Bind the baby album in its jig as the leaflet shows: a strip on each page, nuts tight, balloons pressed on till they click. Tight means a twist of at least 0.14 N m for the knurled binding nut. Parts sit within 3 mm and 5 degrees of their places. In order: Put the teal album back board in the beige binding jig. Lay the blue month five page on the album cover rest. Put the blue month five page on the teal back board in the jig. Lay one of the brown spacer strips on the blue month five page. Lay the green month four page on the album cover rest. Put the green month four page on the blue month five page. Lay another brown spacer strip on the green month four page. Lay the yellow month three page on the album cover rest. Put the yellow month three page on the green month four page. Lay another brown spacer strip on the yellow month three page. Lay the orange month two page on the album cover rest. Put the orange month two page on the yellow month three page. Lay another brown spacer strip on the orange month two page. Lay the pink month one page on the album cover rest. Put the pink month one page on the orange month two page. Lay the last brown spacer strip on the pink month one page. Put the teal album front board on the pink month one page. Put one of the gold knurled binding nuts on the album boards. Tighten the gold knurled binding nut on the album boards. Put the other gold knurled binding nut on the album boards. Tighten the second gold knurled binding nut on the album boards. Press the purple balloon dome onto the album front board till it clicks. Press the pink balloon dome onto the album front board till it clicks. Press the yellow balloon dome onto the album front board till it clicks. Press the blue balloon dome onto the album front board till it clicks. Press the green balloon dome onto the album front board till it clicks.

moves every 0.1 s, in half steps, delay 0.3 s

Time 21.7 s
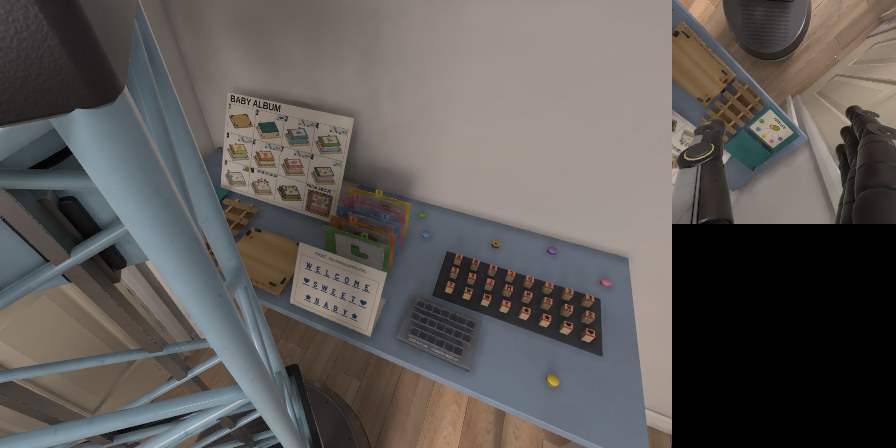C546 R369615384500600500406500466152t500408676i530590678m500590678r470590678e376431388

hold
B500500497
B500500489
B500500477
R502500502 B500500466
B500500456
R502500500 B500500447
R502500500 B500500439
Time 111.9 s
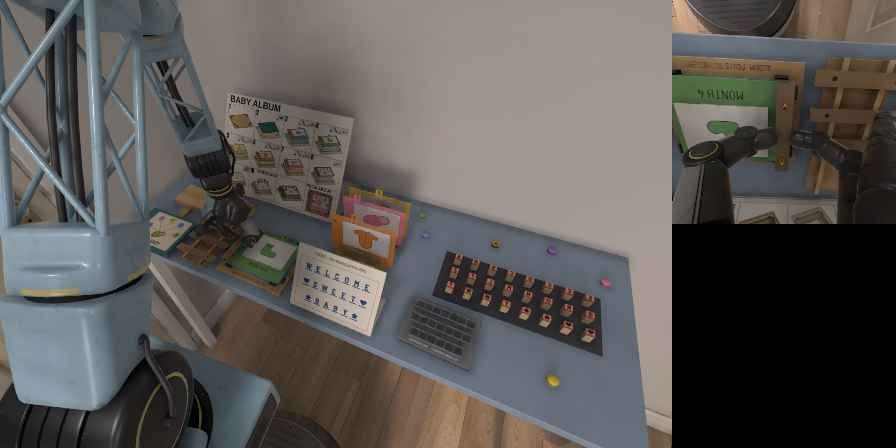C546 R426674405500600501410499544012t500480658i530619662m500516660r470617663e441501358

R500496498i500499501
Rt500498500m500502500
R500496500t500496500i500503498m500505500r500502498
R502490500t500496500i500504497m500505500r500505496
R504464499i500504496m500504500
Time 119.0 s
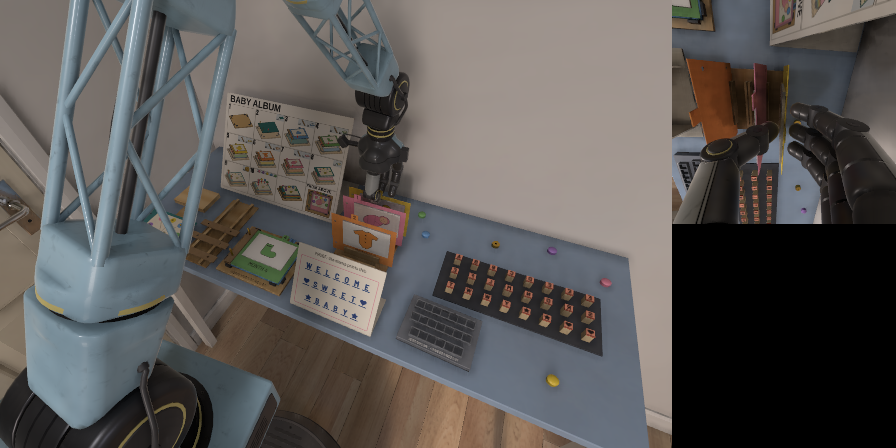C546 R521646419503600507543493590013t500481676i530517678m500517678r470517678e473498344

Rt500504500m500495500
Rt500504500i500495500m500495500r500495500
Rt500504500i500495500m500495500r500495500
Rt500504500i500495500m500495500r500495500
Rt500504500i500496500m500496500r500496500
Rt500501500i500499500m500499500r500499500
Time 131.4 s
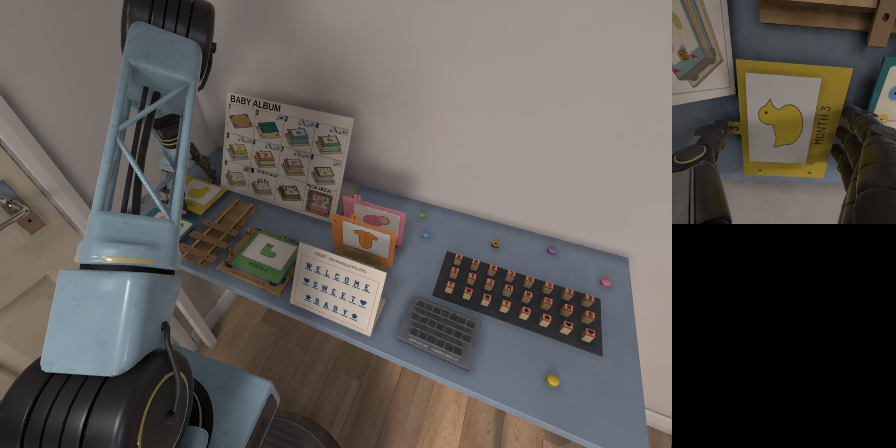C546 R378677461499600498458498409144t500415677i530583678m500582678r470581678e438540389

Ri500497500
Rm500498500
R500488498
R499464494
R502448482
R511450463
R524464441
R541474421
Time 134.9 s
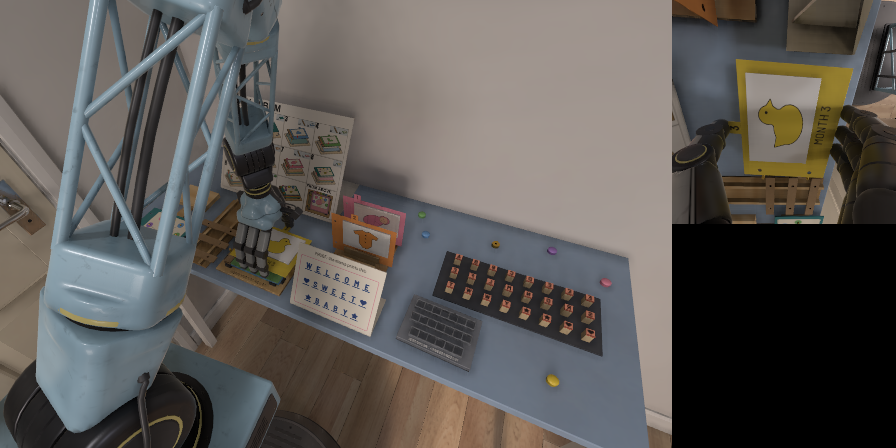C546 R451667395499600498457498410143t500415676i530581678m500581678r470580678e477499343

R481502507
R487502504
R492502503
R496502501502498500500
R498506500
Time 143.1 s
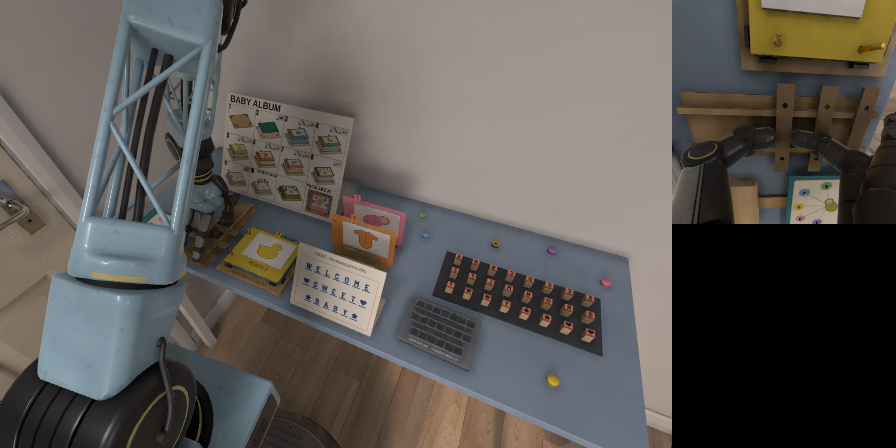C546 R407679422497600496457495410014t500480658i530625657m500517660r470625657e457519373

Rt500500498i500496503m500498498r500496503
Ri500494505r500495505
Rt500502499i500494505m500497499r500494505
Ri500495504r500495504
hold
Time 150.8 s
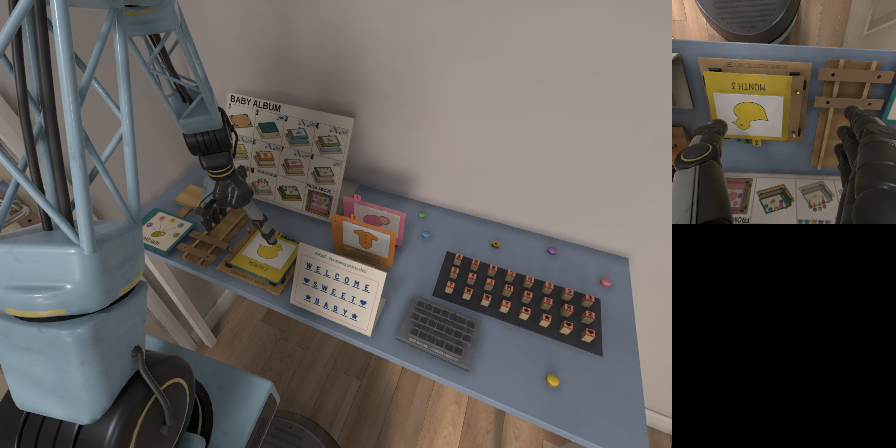C546 R434656403500600500410500544145t500413677i530585679m500582679r470585679e446490341

R559432496500526500500t500507500i500490500m500490500r500490500
R561450496498538500500t500507500i500490500m500489500r500490500
R561464496498550500500t500507500i500489500m500489500r500489500
R561480496498560500500t500508500i500488500m500488500r500489500
R559490494498568500500t500508499i500488500m500488500r500489500
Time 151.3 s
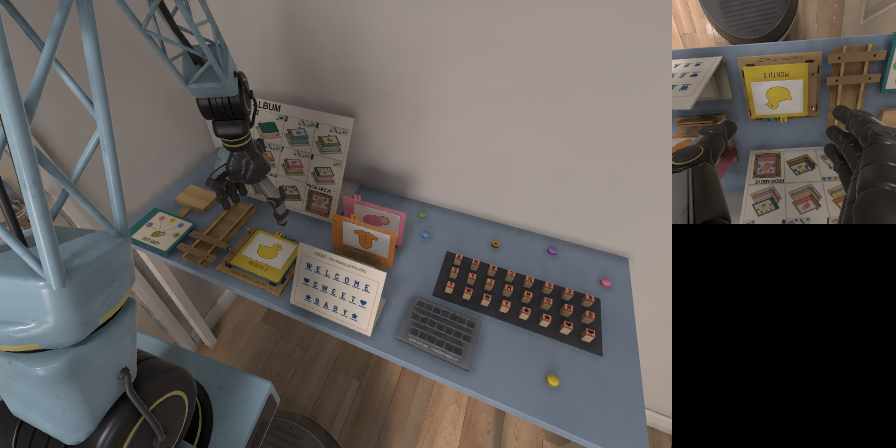C546 R449638401499600501420499560117t500426676i530569678m500566678r470569678e450482324

R559496494498574498500t500509499i500489500m500488500r500489500
R559498496500574498500t500509500i500489500m500489500r500488500
R559498496500574498500t500510500i500489500m500489500r500488500
R561498494500574500500t500510500i500488500m500489500r500488500
R559498494500572500500t500511500i500488500m500488500r500488500
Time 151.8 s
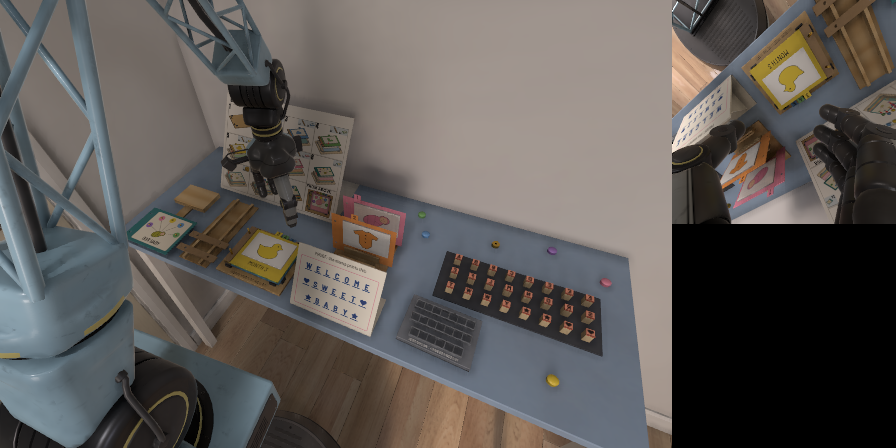C546 R465634400499600500471500596088t500437676i530552678m500548678r470552678e450481322

R555498495498570498500t500510500i500488500m500488500r500488500
R545500496498556498500t500511500i500488500m500488500r500488500
R531500498500538498500t500511500i500488500m500489500r500488500
R516498498500520500500t500512500i500488500m500489500r500489500
R506498499t500512500i500489500m500490500r500489500
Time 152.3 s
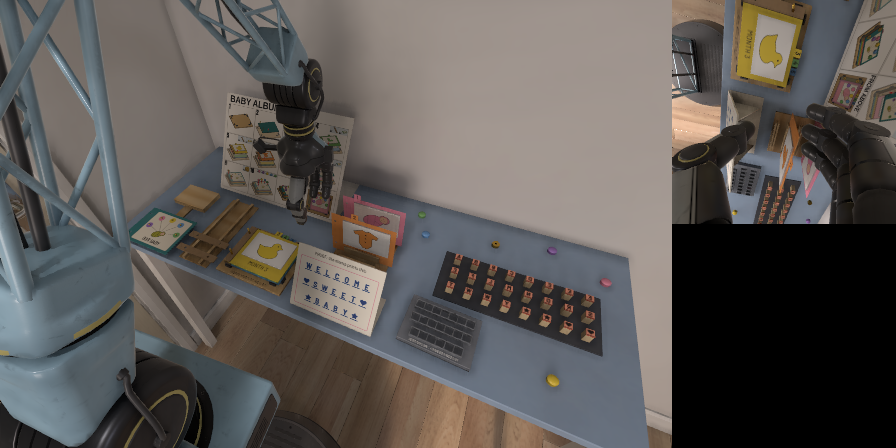C546 R480634399499600500535500594056t500451676i530534678m500531678r470534678e451482324

Rt500512500i500494500m500495500r500494500
Rt500512500i500495500m500496500r500495500
Rt500512500i500496500r500496500
Rt500512500
Rt500501500i500499500r500499500
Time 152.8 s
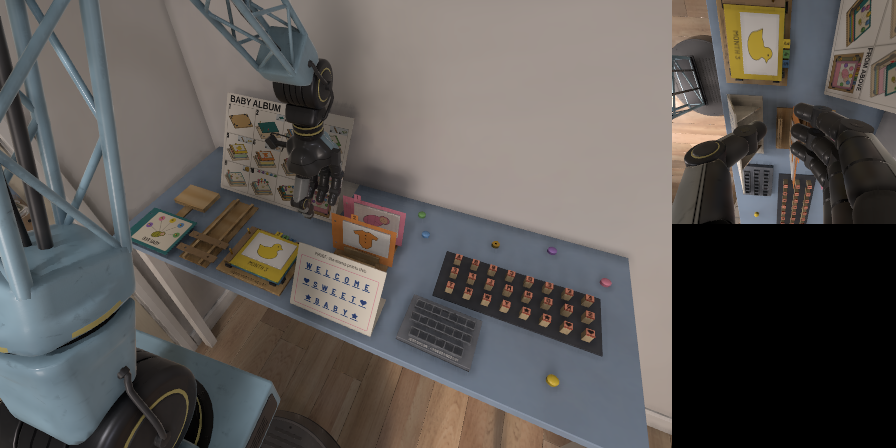C546 R482634399499600500543501590028t500468676i530521678m500519678r470521678e452483324

Rt500499500i500498500m500499500r500498500
R502500500t500502500i500499500r500499500
R521504497502500498500t500505500
R541510494505500497500
R553512493505500497500t500501500
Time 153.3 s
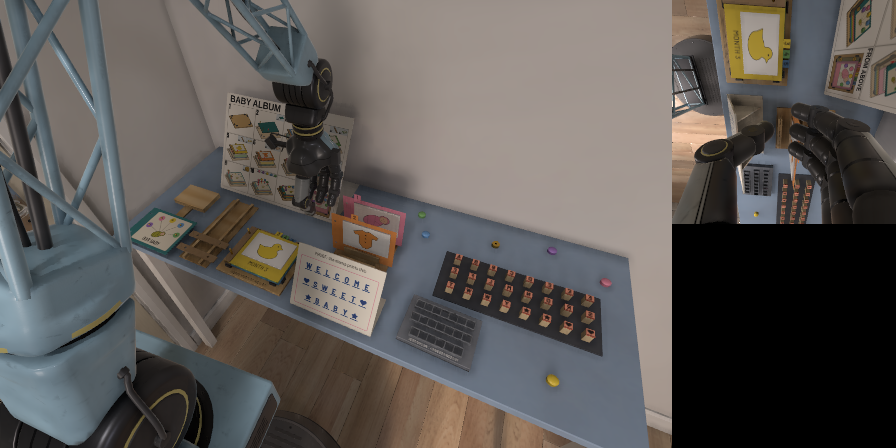C546 R482634399499600500543500590019t500475676i530517678m500517678r470517678e452483324

R557512494504500499500
R559514494504500499500t500501500
R558514492506500497500
R547516494
R535518497504500499500
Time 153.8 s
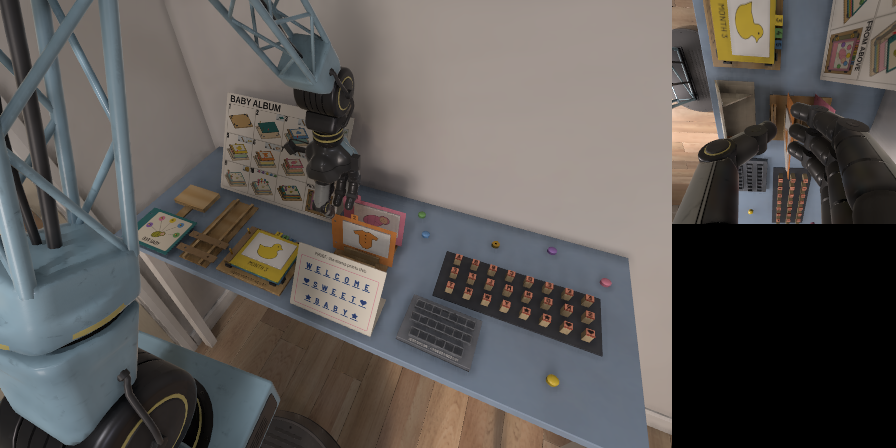C546 R496637397501600503543496590015t500478676i530517678m500517678r470517678e457484325

R520524499502500498500t500502500
R508526499
R502526502t500501500
R500526502
R500518500
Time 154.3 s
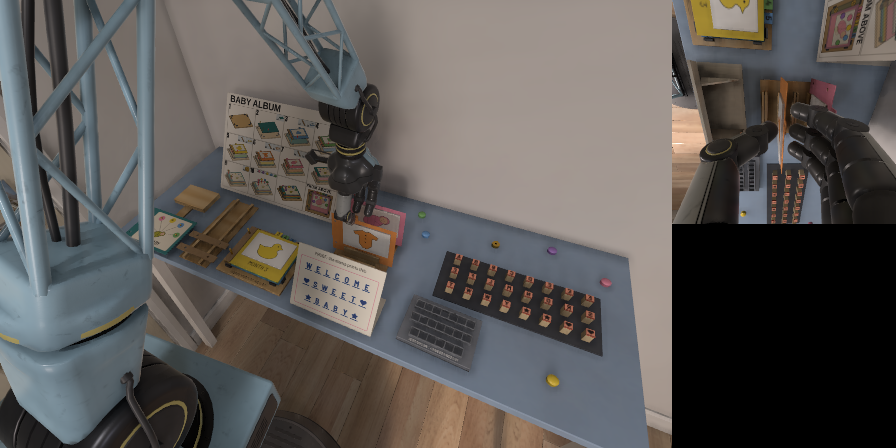C546 R504643397503600506543493590013t500480676i530517678m500517678r470517678e462486328

hold
hold
hold
Rt500502500i500498500m500499500r500498500
Rt500505500i500495500m500495500r500495500
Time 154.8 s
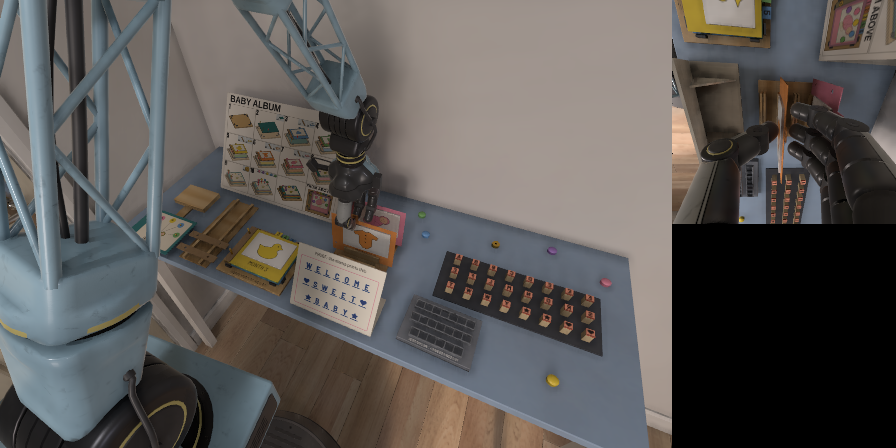C546 R504646397503600506543493590013t500481676i530517678m500517678r470517678e463488331

hold
Rt500505500i500495500m500495500r500495500
Rt500505500i500495500m500495500r500495500
Rt500505500i500495500m500495500r500495500
Rt500502500i500499500m500499500r500499500
Rt500508496i500496498m500496498r500496498
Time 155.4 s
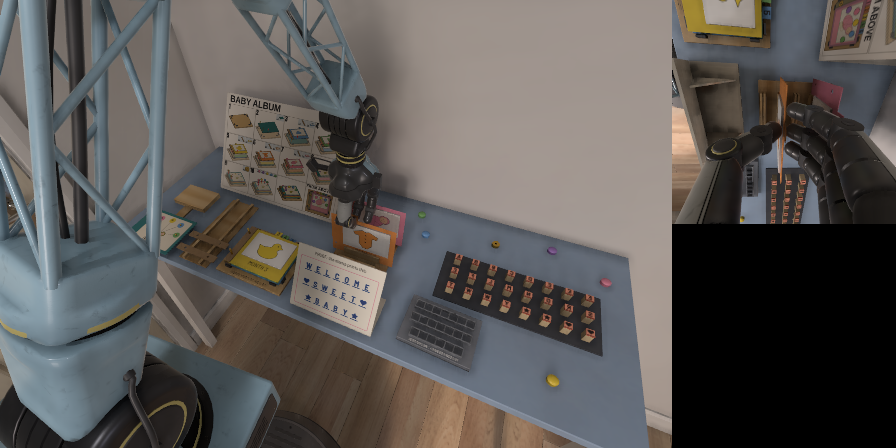C546 R504646397503600506543493590001t500487676i530511678m500511678r470511678e463488331

Rt500517491i500491496m500492496r500492496
Rt500524487i500487494m500488494r500488494
hold
R500496500502500498500t500521489m500489495r500489495
R500484498513500494500t500516492i500491496m500491497r500491497
R496468497526500487500t500513494i500493497m500493497r500493497
R492456497530500486500t500511495i500494498m500494498r500494498
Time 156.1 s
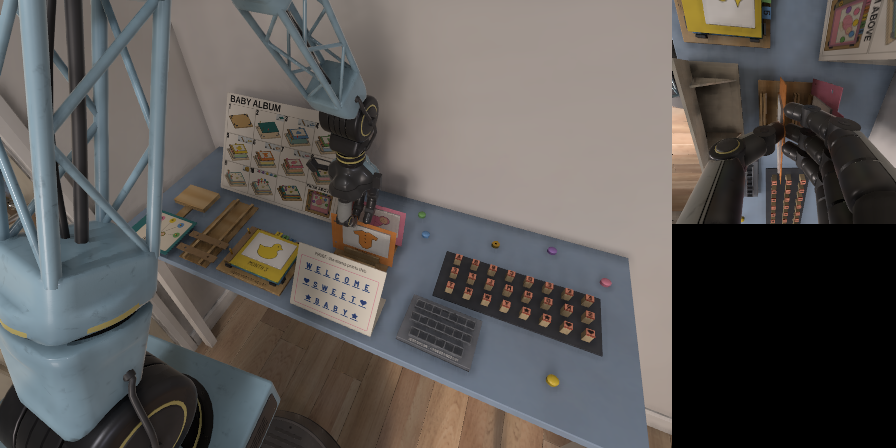C546 R504646397503600507543492590000t500490675i530508678m500509677r470508677e463488330

R488450500528500488500t500509496m500495498r500495498
R474448511519500491500t500508496i500495498
R455448520511500493500t500508497r500496498
R431466531t500507497i500496498m500495498
R416488539m500496498e474496498
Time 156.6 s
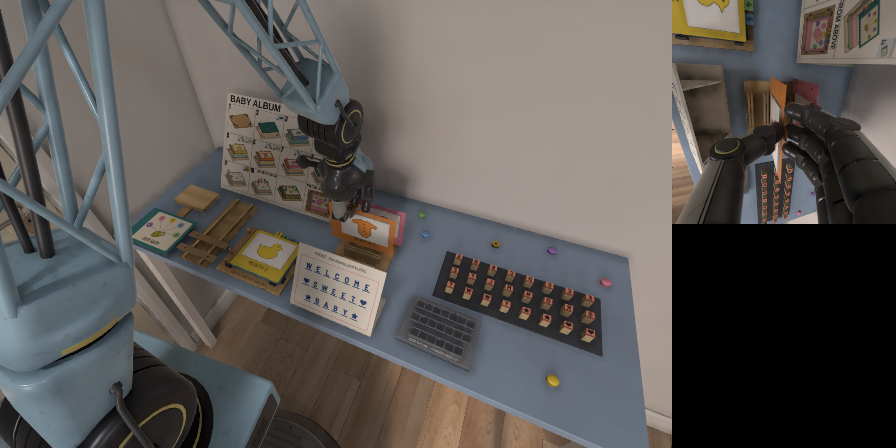C546 R501635398514595529541468585000t500489675i530509678m500509678r470509678e455480315

R405498547e487500508
R398500551t500507497e490502517
R392500552498500502500r500497499e483506524
R394502550t500506498e476508531
R394504548495500503500
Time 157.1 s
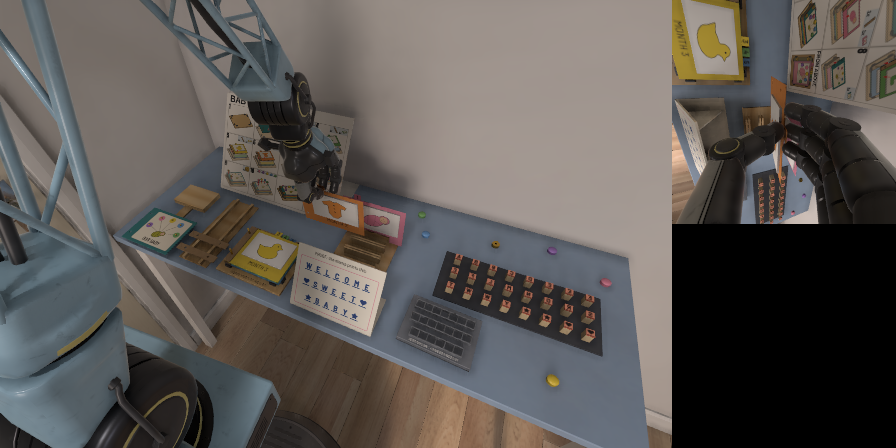C546 R479630409515594531540466585000t500489675i530509678m500509678r470509678e448478314

R392504548493500505500
R392504550491500507500i500497499
R392506550489500507500
R390508549489498507500
R390508549489498507500
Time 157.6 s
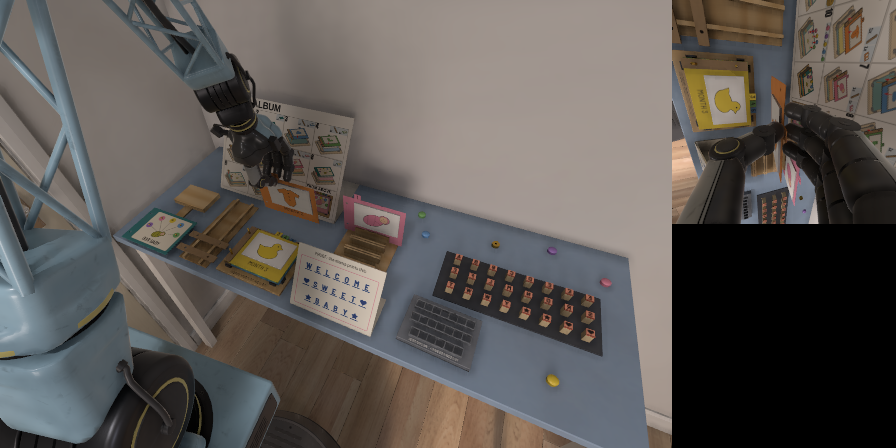C546 R450631422512596525542472587000t500489676i530509678m500509678r470509678e441481324

R390506548489500507500
R390506548489500507500
R390508548489500507500
R390508549489500507500
R396512552485500508500
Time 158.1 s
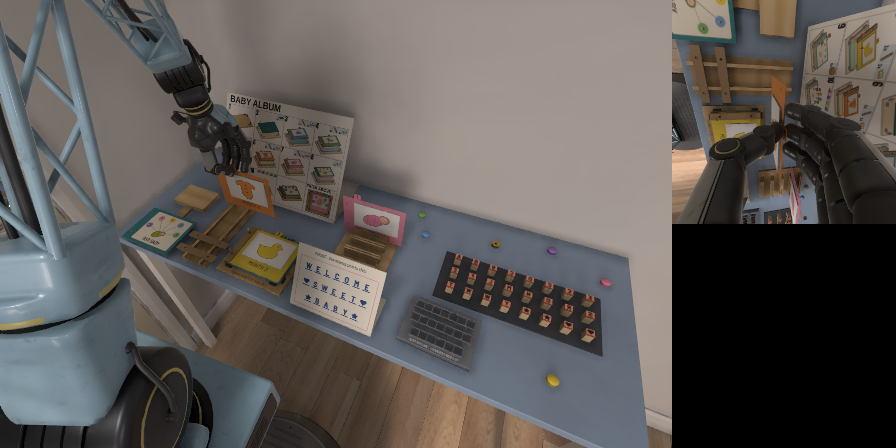C546 R420633434507599514542484589000t500489676i530509678m500510678r470509678e434489340

R406516556483500510500
R425526560478500511500e480570586
R443532561474500515500e470582589
R457538561472500514500e466590586
R470536554474500515500e469590579
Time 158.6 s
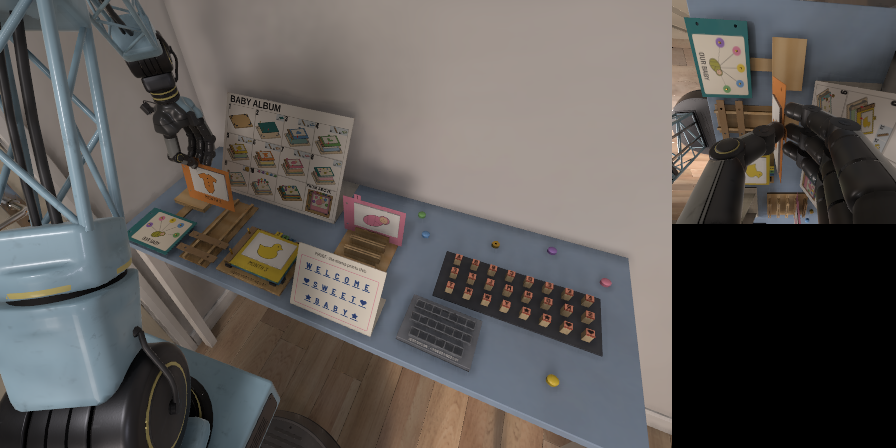C546 R393637448500600499543501590000t500489676i530509678m500510678r470509678e426503360

R481534550476500515500e474590571
R485534548476500513500e480596570
R486536546476500513500e492604570
R488538543478500511500
R491536539480500511500
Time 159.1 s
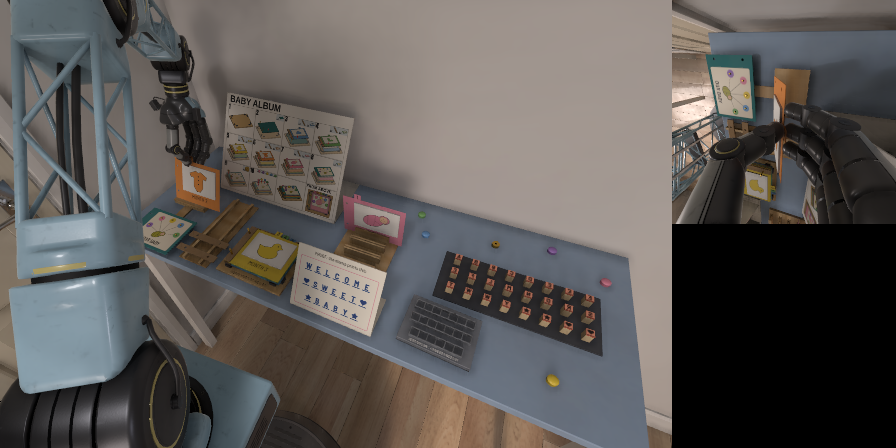C546 R385646462488596474541529586000t500489676i530509678m500510678r470509678e418528381

R491538535483500510500
R498544526489500507500
R504552515495502503500
R505554511
R508550515
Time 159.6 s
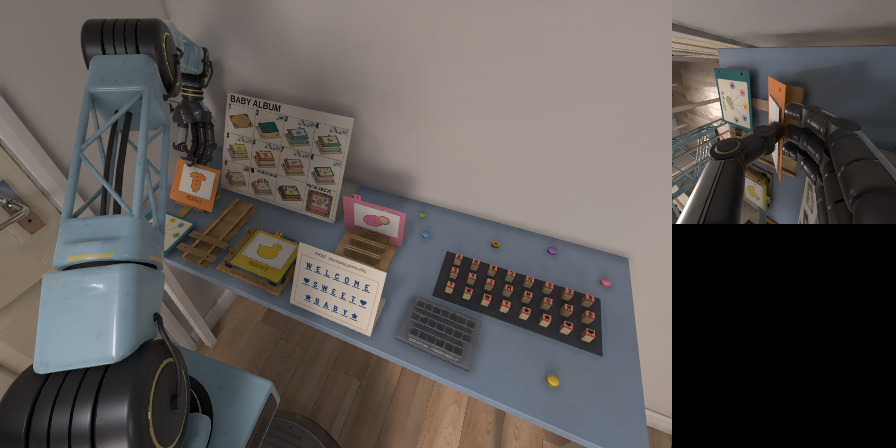C546 R382656473480589458537546580000t500490675i530509678m500510678r470509678e419555395

R510542517
R508534513m500491496
Rm500491497
R502506502
R502500502502500498500
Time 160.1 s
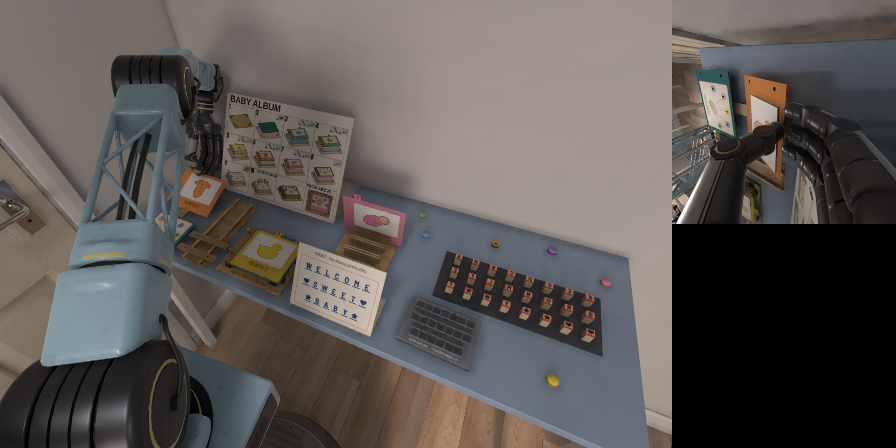C546 R384668476479588457538548579002t500489675i530509678m500515680r470508677e419568399

hold
hold
R502498502t500503499i500499500m500493497r500501501
R503496505505500497500t500479507i500523506m500516503r500523507
R503496506506500497500t500445509i500561506m500553503r500559507
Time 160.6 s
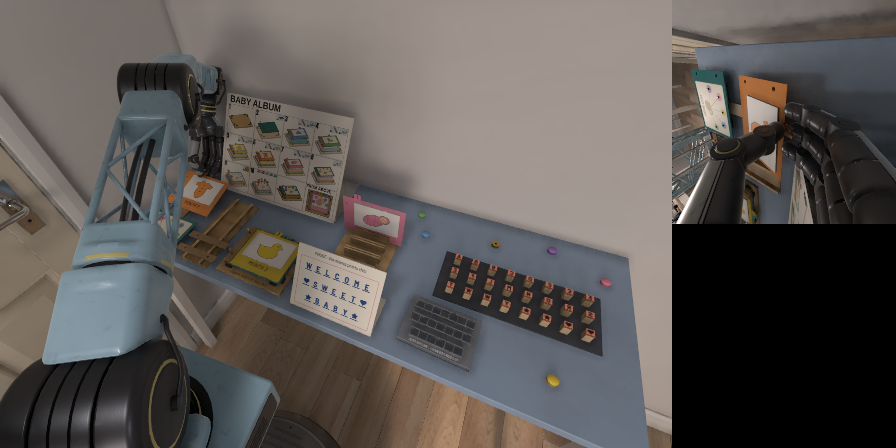C546 R384668476479588456538548579003t500489675i530509678m500516681r470508677e419570399

R501494506t500427503i500572501m500567499r500566503
R503494505504500499500t500435494i500547497m500546497
R504492503505500497500t500461491i500531492m500531492r500534492
R499472494511500493500t500481493m500515495e500440484
R492452487519498493500
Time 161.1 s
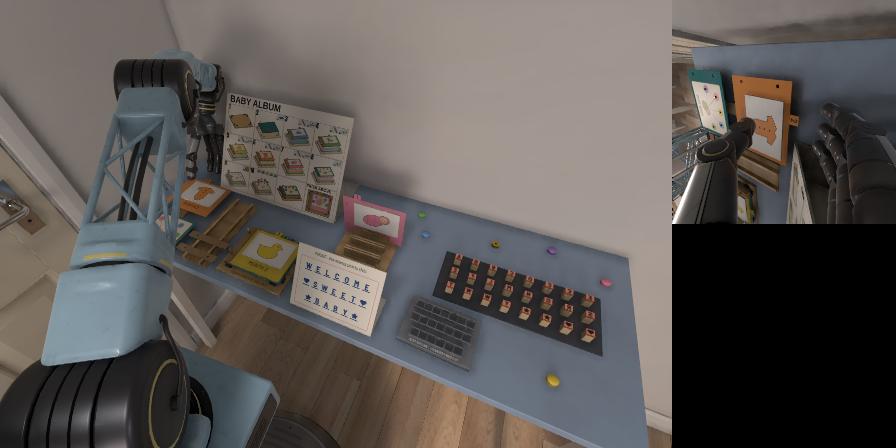C546 R385668478480589459538545581126t500426683i530575683m500575683r470571684e419568399

R489440478523486493500i500504499
R489448474525470493500
R491470475524446499500
R493490475520424503500
R495504477518410504500
